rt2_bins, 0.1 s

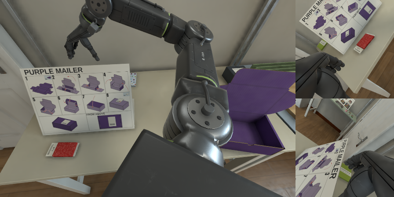R 500 -334 1127, 6 3 -100, 91 41 6, 81, tips 13 -10 103, 18 89 104, 3 89 106, -11 89 102, -23 85 87. L 547 148 981, -2 6 -100, -29 95 6, 81, tips 13 10 103, 17 -88 104, 3 -89 105, -10 -89 102, -24 -87 86. Base. Head -62 49. Camera 91 -69 1382, 31 -58 -75, -88 -47 0

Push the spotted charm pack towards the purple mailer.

0 134 110 120 128 133 126 0 128 128 128 128 128 128 128 128 128 128 128 128 128 128 128 128 128 128 128 128 128 0 128 128 128 128 128 128 128 128 128 128 128 128 128 128 128 128 128 128 128 128
